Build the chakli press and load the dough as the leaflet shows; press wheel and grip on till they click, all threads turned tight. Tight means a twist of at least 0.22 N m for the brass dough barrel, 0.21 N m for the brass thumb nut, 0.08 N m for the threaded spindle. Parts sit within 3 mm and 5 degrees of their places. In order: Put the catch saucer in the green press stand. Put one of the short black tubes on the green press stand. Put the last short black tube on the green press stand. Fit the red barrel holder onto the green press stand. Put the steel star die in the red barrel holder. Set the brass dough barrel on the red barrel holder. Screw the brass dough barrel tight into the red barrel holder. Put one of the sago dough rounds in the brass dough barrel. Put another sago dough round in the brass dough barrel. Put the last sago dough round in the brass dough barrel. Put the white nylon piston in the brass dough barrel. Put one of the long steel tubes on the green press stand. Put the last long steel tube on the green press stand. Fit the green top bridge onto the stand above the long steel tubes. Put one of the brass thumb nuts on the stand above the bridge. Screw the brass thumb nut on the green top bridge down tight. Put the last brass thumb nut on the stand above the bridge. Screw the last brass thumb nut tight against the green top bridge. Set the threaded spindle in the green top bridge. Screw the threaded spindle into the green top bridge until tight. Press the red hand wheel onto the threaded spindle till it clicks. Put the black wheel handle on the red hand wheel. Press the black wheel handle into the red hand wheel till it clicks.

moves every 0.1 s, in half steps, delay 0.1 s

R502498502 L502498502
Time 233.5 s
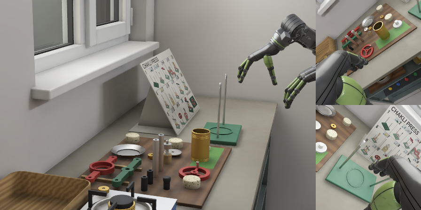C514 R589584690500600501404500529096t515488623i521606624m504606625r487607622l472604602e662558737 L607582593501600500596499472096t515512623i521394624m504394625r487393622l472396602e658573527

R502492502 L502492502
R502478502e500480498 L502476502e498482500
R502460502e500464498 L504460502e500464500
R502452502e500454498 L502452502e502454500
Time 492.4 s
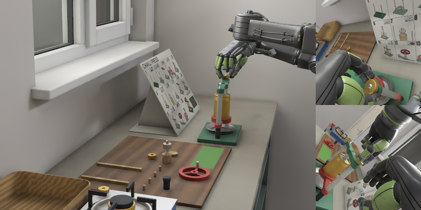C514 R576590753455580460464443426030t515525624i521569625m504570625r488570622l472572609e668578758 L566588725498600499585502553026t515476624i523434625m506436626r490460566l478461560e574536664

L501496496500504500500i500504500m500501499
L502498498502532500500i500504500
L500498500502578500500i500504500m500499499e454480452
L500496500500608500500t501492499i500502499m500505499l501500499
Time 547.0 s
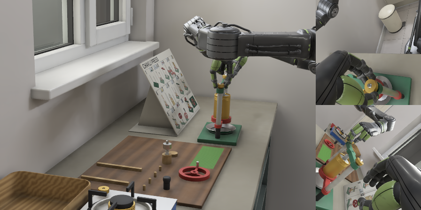C514 R576590752456580460464443426030t515525624i521569625m504570625r488570622l472572609e668578758 L557588684500600501410500457019t515473625i524439626m505439626r490457556l478458551e547541603

L502500498500490502500t500495499i500503499m500503499
L500500500500454500500t500501500i500499500m500499500
L500500500500418500500t500503500i500497500m500497500e506484438
L500498498500404500500t501504500i500494500m500495500
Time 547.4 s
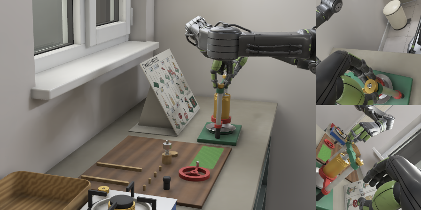C514 R576590753456580460463443426030t515525624i521569625m504570625r488570622l472572609e668578758 L557588684499600501417499444021t514475625i524438626m506438626r490457556l478458551e547541600

L498498498502406500500t501504500e510472441
L498498500502412500500t500501500
L500496502502420500500
L502498502502424500500t500498500i499499500m500498500r500501502l500501501e505472487
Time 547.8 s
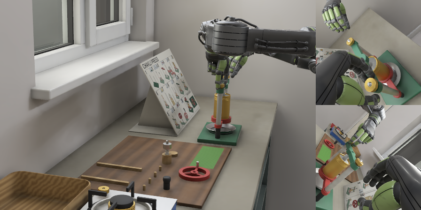C514 R576589752455580460464443426030t515525624i521569625m504570625r488570622l472572609e668578758 L556588684498600500471499404030t515478625i524433626m506433626r490457556l478458551e549535587

L502498500502424500500t500498500r500504504l501503503
L502496498502424498500r500502506l501502505e501476514
L500496500502422498500t500498500l500500504
L500498500500414500500m501500499r500501503l501501503
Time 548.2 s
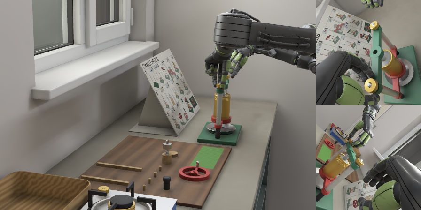C514 R576590752456580460463443426030t515525624i521569625m504570625r488570622l472572609e668578758 L556588684499600499527500404030t515476625i523432626m506432626r490460560l479461554e550529586

L500498500500406500500r500500502l500500502e491486567
L500496500502400500500r500500502
L500496498502396500500t500499499r500500502l500500502
L502498498500396500500r500500502e503490604
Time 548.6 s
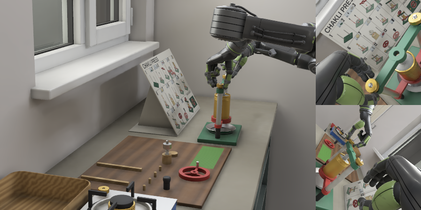C514 R576590752456580460463443426030t515525624i521569625m504570625r488570622l472572609e668578758 L556588684500600500587500450029t515475625i523432626m507432625r490460563l478461557e548526604

L502500498500394498500r500500502e508490602
L504498497500394498500t501498500e523466602
L504498497498394498500t502497500e535438595
L504498497498394498500e544434587
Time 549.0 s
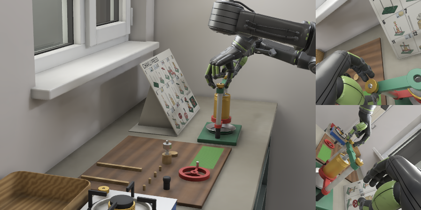C514 R576590753456580460463443426030t515525624i521569625m504570625r488570622l472572609e668578758 L556588684501600500597499525029t514475624i523432626m507432625r490460566l478461559e552519624

L504496497500398498500e541452571
L502496498500432498500
Lt502498499
Lt501499500
